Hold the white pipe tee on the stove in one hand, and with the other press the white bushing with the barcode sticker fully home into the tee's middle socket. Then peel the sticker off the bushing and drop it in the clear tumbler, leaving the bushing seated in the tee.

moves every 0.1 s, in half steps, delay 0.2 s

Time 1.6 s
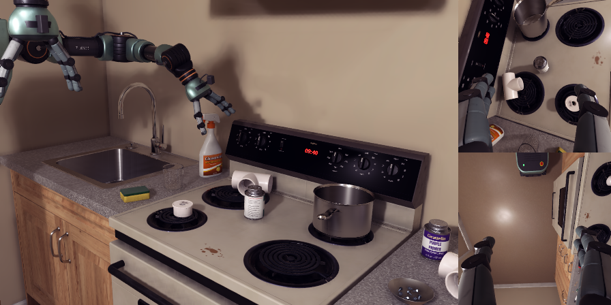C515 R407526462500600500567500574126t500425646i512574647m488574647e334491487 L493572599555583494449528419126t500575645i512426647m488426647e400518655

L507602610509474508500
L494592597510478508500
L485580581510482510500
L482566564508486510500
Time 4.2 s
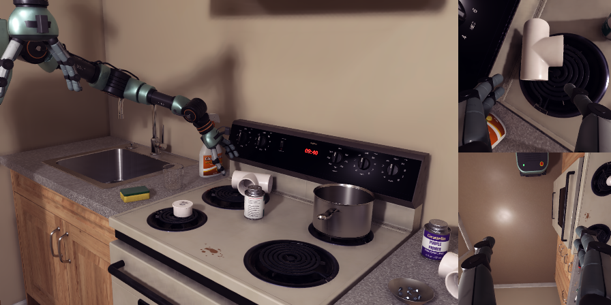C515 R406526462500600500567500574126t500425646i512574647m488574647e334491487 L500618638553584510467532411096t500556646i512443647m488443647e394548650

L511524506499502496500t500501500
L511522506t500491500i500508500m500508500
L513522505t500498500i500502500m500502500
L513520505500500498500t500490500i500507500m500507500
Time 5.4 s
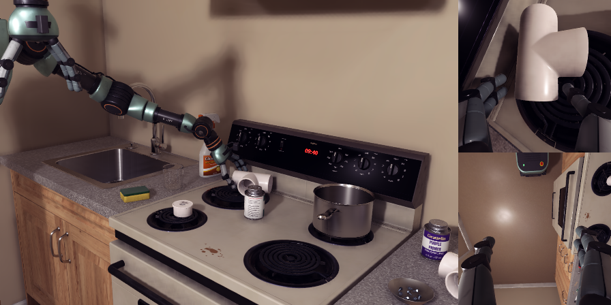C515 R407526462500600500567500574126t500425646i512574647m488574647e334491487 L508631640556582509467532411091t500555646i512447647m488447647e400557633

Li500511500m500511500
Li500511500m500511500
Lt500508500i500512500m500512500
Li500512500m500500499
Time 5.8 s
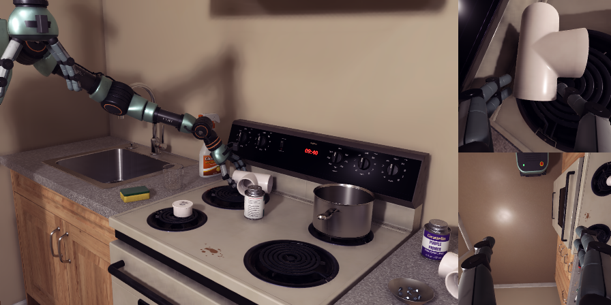C515 R407526462500600500567500574126t500425646i512574647m488574647e334491487 L508631641556582509467532411069t500543646i512458647m488457647e400557633

Lt500499499i500503499m500503499
Lt500480498i500510498m500511498
Lt500466494i500518495m500522496
Lt500467493i500525493m500523495
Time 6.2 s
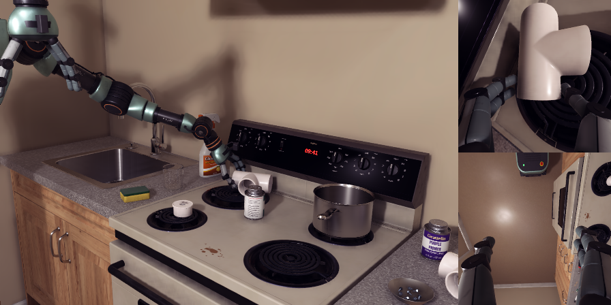C515 R406526462500600500567500574126t500425646i512574647m488574647e334491487 L508631641556582509467532411066t500546646i512464647m488463646e400557633

Lt500464491i500531491m500528493
hold
hold
R491504502505498497500t500508500i500492500m500492500 L491470496
R491510504509498496500t500512500i500488500m500488500 L485444493
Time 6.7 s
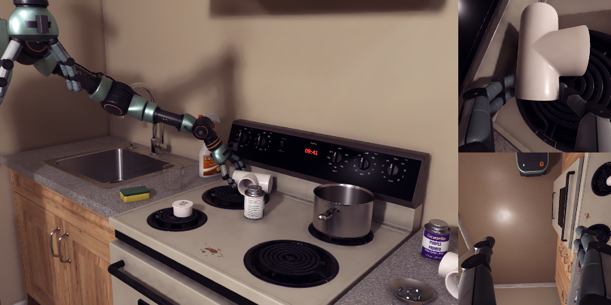C515 R407526462500600500567500574126t500425646i512573647m488573647e334491487 L508631640556582509467532411063t500544645i512464646m488464646e400557633

R493520505515496495500t500511500i500489500m500489500 L478416487
R495526505520496494500t500508499i500490499m500490499 L472400480
R495530505522494491500t500507500i500496500m500496500 L464392466500506502500
R495536505525494489500t500506500i500496500m500496500 L456400450499512504500
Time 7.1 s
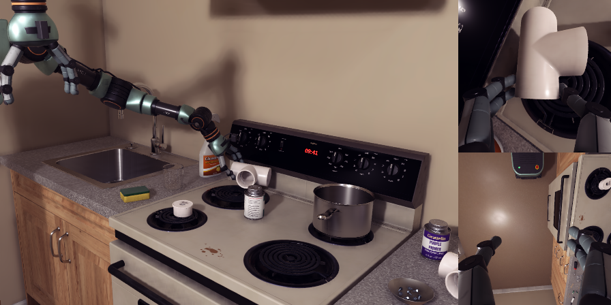C515 R407530463503599510565491575104t500438646i512560647m488560647e334497484 L505617638556582509467533412063t500544645i512464646m488464646e396550646

R497538505525494489500t500500501i500497500m500497500 L450426428496522509500
R499536506525496489500t500508502i500487501m500487501 L445450413495528513500
R499536506525496487500t500502500i500498500m500498500 L443464404495534515500
R499534506527496487500t500501499i500499500m500499500 L443470402495536513500
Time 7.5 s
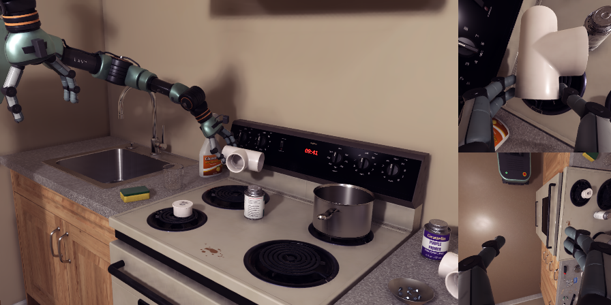C515 R408538465510595529561471574088t500445647i512551647m488551647e334508480 L495602622551586499451528418063t500544645i512464646m488464646e396531657

R497532503525496487500t500511499i500493500m500493500 L443472404494536511500
R497530503525498487500t500499499i500502499m500502499 L442472406492534510500
R495528505525498487500 L442470406492536510500
R493526503525498487500t500494499 L443472404492536510500
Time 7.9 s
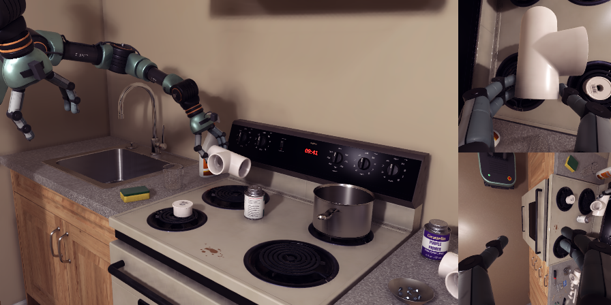C515 R409544465517588544556455569080t500451646i512548647m488548647e332516476 L485598604542590486432522430063t500544645i512464646m488464646e398523657

R493526503523498487500i500503500m500503500 L443474404490536508500
R494526501523500487500 L445474404491536506500
R492526500524500485500 L443474404489536506500
R491524496524500485500 L443474402489536506500
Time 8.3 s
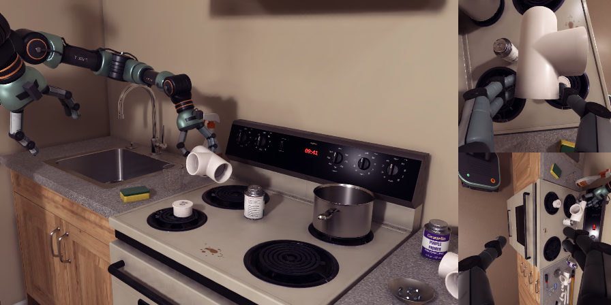C515 R410550466525576560550437559092t500445645i512554647m488554647e329524473 L473593581530591470413512452063t500544645i512464646m488464646e397534654

R488522497524500485500 L445476404487534503500
R487522495524502485500 L445474402487534501500
R484522497524504485500 L443476404485536501500
R485518495524504485500 L445476402485534501500
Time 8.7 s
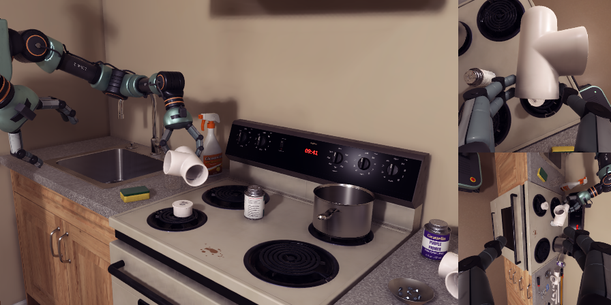C515 R409555466531564571543424549092t500445645i512554647m488554647e325532470 L463589563520589458405508471063t500544645i512464646m488464646e397550644

R483518494524504483500 L445476402485534501500
R481518492522504482500 L445474402484534501500
R482518490519504486500 L443476402482534500500
R481512492517504487500 L443476402480534498500
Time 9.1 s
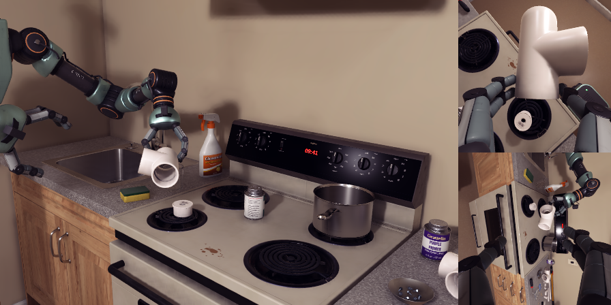C515 R406559464541545579534412533092t500445645i512554647m488554647e320541468 L451584540505583445400505497063t500544645i512464646m488464646e397563629

R483508494515502489500 L443476402480532498500
R486506497510502492500 L445476404480532498500
L445476402478532497500
L445476404478530495500
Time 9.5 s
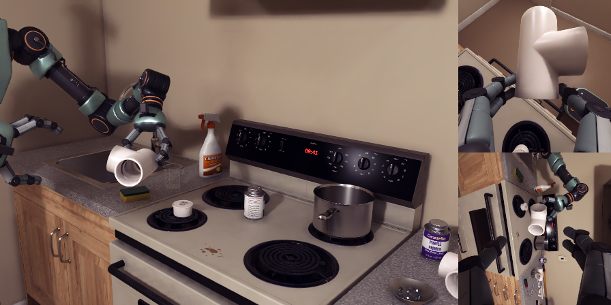C515 R404561463545536582529408525092t500445645i512554647m488554647e317545466 L441580522494576435402507517063t500544645i512464646m488464646e394571610

L446478407478528495500
L449478411478526495500
L460482430482522496500
L470486451486516497500
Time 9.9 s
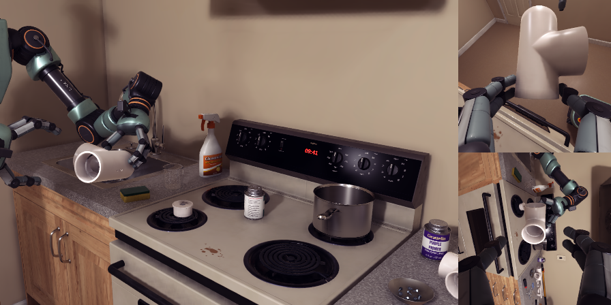C515 R404561462545536582529407524092t500445645i512554647m488554647e317546466 L430575500481565427408515537063t500544645i512464646m488464646e390575592

L485490476
L493496494
hold
hold
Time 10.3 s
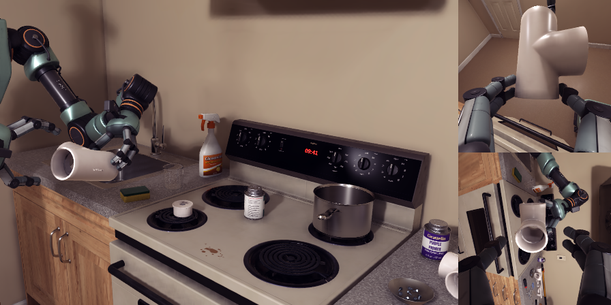C515 R404561462545535582529407524092t500445645i512554647m488554647e317546466 L427574495478562425411518541063t500544645i512464646m488464646e388576586

L498496502
hold
R493496503
R491496504 L500498502
R491496504
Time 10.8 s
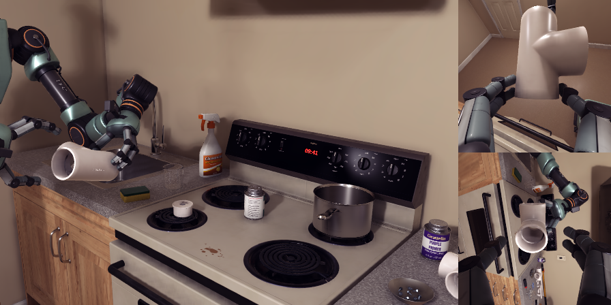C515 R404561462545536582529407524092t500445645i512554647m488554647e317546467 L427574495478562425411517541063t500544645i512464646m488464646e388576586

hold
hold
R505512515506498499500
R514524532511498498500
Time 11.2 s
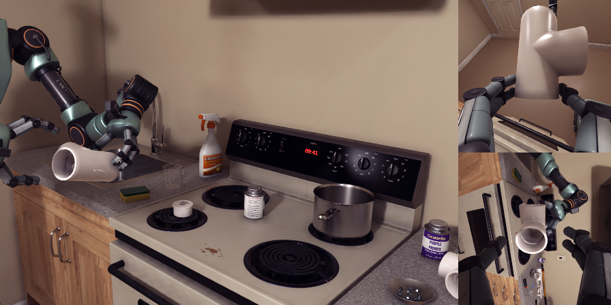C515 R403561463545536582529407524092t500445645i512554647m488554647e316547467 L427575495478562425411517541063t500544645i512464646m488464646e388576586

R525532554511498498500
R532532570
R534524573502500500500
R527520565
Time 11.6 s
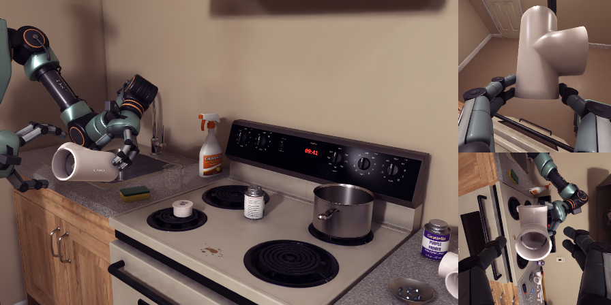C515 R408566470544530585528406519092t500445645i512554647m488554647e319548471 L427575495478562425410517541063t500544645i512464646m488464646e388576586

R518514549
R513510535
R506504520
hold
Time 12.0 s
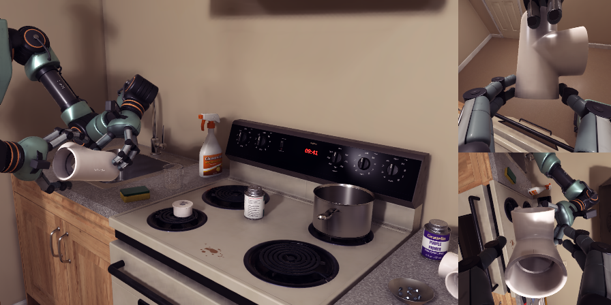C515 R414570482544530585528406518092t500445645i512554647m488554647e322551478 L427575495478562425411517541063t500544645i512464646m488464646e388576586

hold
Rt500506500i500496500m500496500
Rt500507500i500495500m500495500 L496496501
Ri500495500m500495500
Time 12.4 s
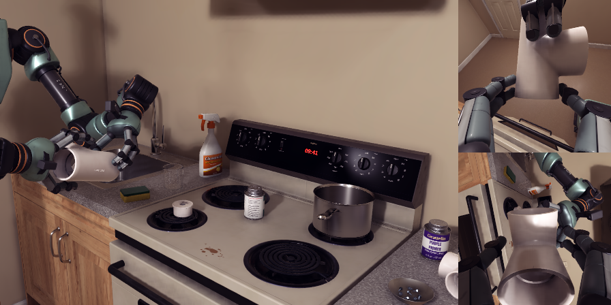C515 R415571483544530585528406518090t500446645i512553647m488553647e322551478 L427575495478562425410517541063t500544645i512464646m488464646e388576586

Rt500502500i500495500m500495500
Ri500495500m500495500
Rt500501500i500495500m500495500
Rt500502500i500495500m500495500
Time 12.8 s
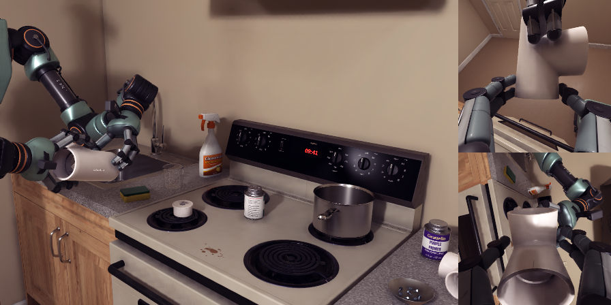C515 R415571483544530585528406518078t500451645i512546647m488546647e322551478 L427575495478562425410517541063t500544645i512464646m488464646e388576586

Rt500503500i500495500m500495500
Rt500504500i500495500m500495500
Rt500504500i500495500m500495500
Rt500505500i500495500m500495500
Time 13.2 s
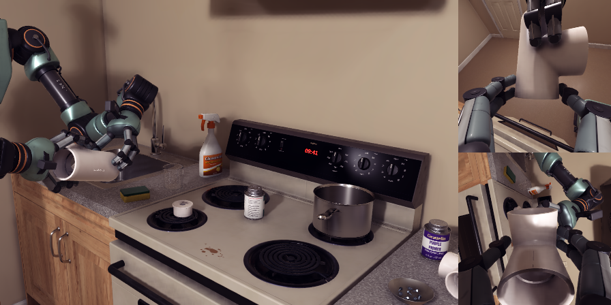C515 R415571483544530585528406518069t500455645i512541647m488541647e322551478 L427575495478562425411517541063t500544645i512464646m488464646e388576586

Rt500501500i500499500m500499500
Rt500513499i500491499m500491499
Rt500526496i500481497m500481497
Rt500536491i500473494m500473494
Rt500534491i500473494m500473494
Rt500535490i500471493m500471493
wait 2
L496498501500500500500t500469495i500527493m500523496
Lt500486502i500512501m500508502
Lt500505505i500488505m500486505
Lt500523502i500468501m500468501
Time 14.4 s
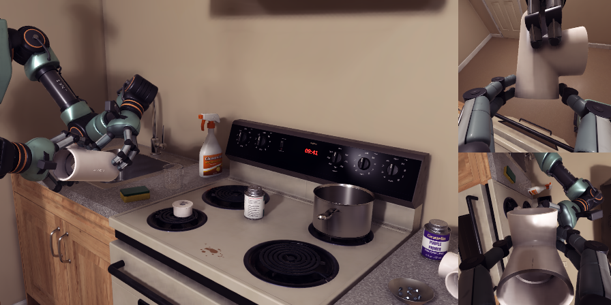C515 R415571483544530585529406519063t500459645i512539646m488539646e322551478 L427575495478563425411517541065t500545647i512463648m488462648e388576586

Lt500528498i500471499
Lt500523496i500479496m500481497
L498498502i500487497m500488497
hold
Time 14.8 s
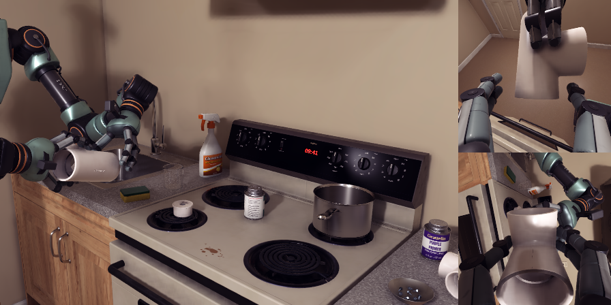C515 R415571483544530585528406518063t500459645i512539646m488539646e322551478 L427575495478562425410517541123t500572647i512433648m488432648e388576586

Lt500502499i500495499
L500490510
L504476528
L511460552502500498500
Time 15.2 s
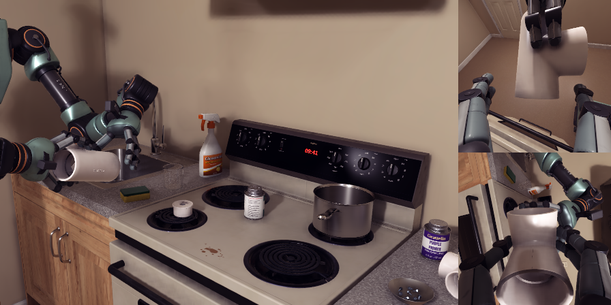C515 R415571483544530585528406518063t500459645i512539646m488539646e322551478 L427574496478562425410517541126t500575646i512426647m488426647e388575587

L519450574504498501500
L526464587509494504500t500491500i500508500m500509500
L531496593519488508500t500487500i500512500m500512500
L533528587526482512500t500488500i500511500m500511500
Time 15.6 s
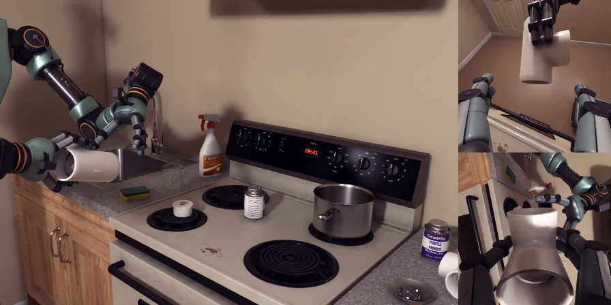C515 R415571483544530585528406518063t500459645i512539646m488539646e322551478 L433567511479566428409514539121t500570646i512431647m488432647e396571599

L531546576530480513500t500491500i500510499m500511500
L530554570532478511500t500494500i500510499m500511500
L528554567531478509500t500495500i500509500m500504500
R494496499500502502500 L528554567531476509500t500494500i500505500m500504500
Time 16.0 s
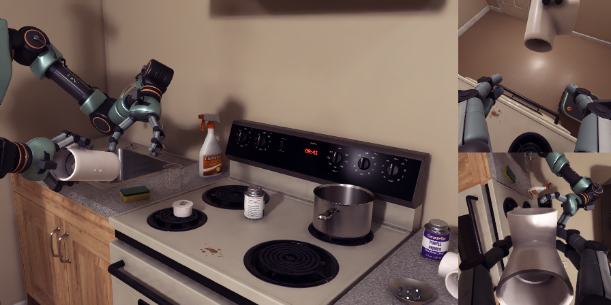C515 R415571483544530585528406518063t500459645i512539646m488539646e322551478 L440577527483578440404499527095t500558646i512445647m488446647e398567611

R494494499500504510500 L528556571531476509500t500501500
R495492495500508518500 L528554569531474507500t500491501i500511500m500513500
R496490491500510527500 L528554569530474504500t500498500i500501500m500502500
R497492487502512531500 L526556569530474504500t500496500i500502500m500502500
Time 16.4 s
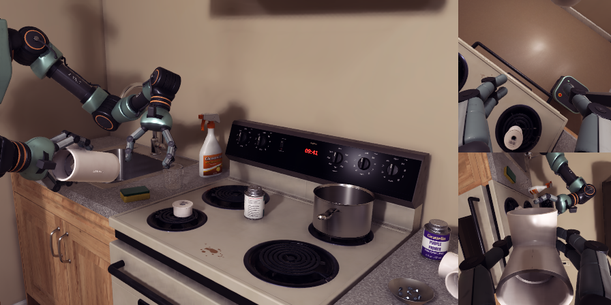C515 R415570482544534583538409517063t500459645i512539646m488539646e322551478 L447589542487589455401490508082t500552646i512453647m488453647e398566617

R497490487501514535500 L528556569528474502500t500501499i500496500m500496500
R497490487501516535500 L528556567529472500500i500497500
R496490489501516533500 L528554567529472500500
R497490487501518533500 L528554569529472500500
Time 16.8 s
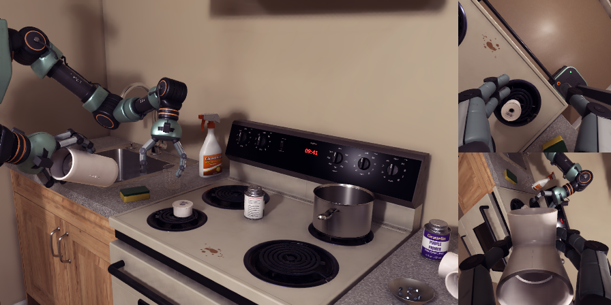C515 R415569479543544579560421511063t500459645i512539646m488539646e323549477 L453601557492596472402488486085t500552646i512450647m488450647e397566621

R497490487501518533500 L528556569527472498500
R497490487501520533500 L527556567528472496500
R497490487499520533500 L527554565526470493500
R497490487500520531500 L523544556522474494500
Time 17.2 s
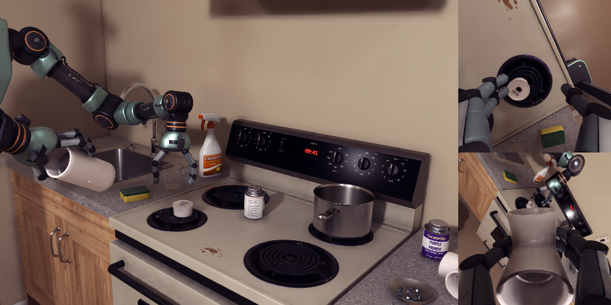C515 R416569477542552574576435503063t500459645i512539646m488539646e324546477 L459612569496599487406492468086t500552646i512449647m488450647e396567621

R497490487500522531500 L515534544517482496500
R494492489500522531500 L508520528511490496500
R497490487500522529500 L501508513
R497490487500524529500 L497500503502498498500
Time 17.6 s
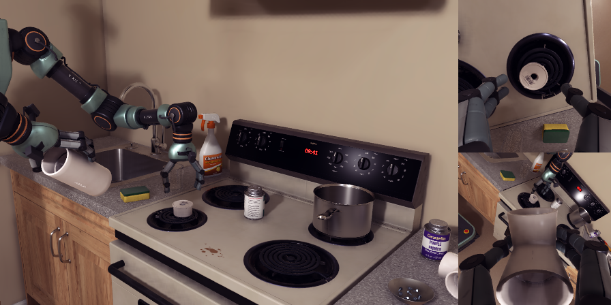C515 R416567474539563567589456489063t500459645i512539646m488539646e326543477 L464620579500600500411500454086t500552646i512449647m488450647e395568621

R497490487498524528500
R496490489498524528500
R496490489498526528500
R496492489498526526500
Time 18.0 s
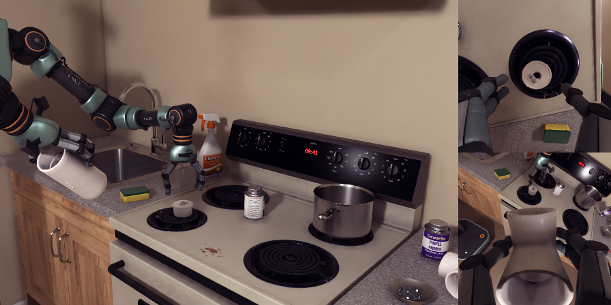C515 R416566471536571560593475473063t500459645i512539646m488539646e327539477 L464620579500600500411501454086t500552646i512449647m488450647e395568621

R496490489497526524500
R496492491498522520500
R495492493499518514500
R495494495500512510500
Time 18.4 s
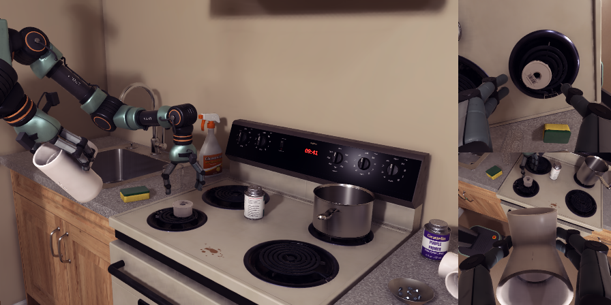C515 R416566469534577554590489459063t500459645i512539646m488539646e329536477 L464620579500600500411501454086t500552646i512449647m488450647e395568621

hold
hold
hold
L494518499500506500500
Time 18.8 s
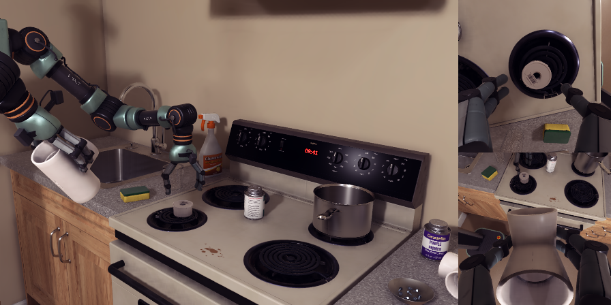C515 R416565468533579552588493454063t500459645i512539646m488539646e329535477 L464620579500600500411501454086t500552646i512449647m488450647e395568621

L493540496500510500500
L493548496500508500500
L495542497498506500500
L496538499
L496534501
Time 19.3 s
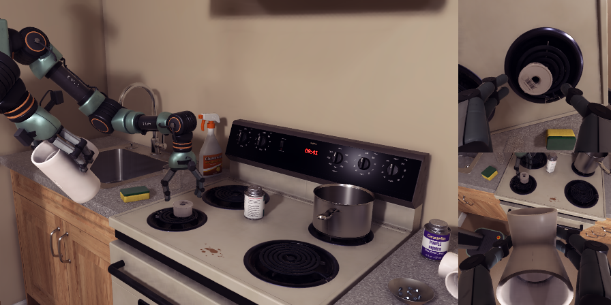C515 R417565468533579552588493454063t500459645i512539646m488539646e329535477 L463629578500600500409500459086t500552646i512449647m488450647e393571618

L496520501
hold
hold
Lt500494500i500503500m500503500
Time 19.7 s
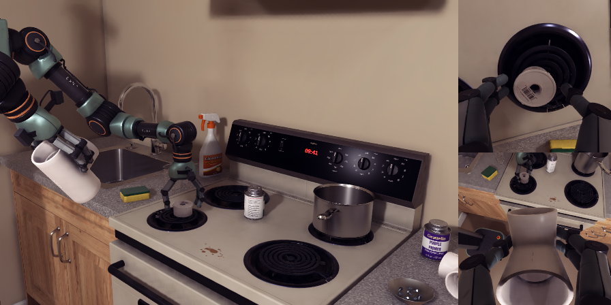C515 R417565468533579552588493454063t500459645i512539646m488539646e329535477 L463634579500600499409500459086t500552646i512449647m488450647e392572617

Lt500488494i500511494m500511494
Lt500488492i500511493m500511493
Lt500492492i500513486m500513486
Lt500495493i500510488m500510488
Lt500493499i500502501m500502501
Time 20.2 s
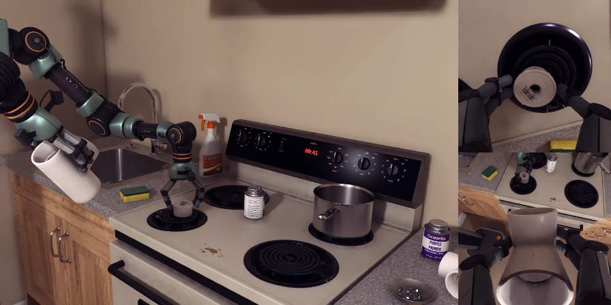C515 R416565468533579552589493454063t500459645i512539646m488539646e329535477 L463634579500600500409500459062t500541639i512462639m488462639e392572617

Lt500482499i500506505m500506505
Lt500472495i500515503m500515503
Lt500471491i500523496m500523496
Lt500474490i500525493m500525493
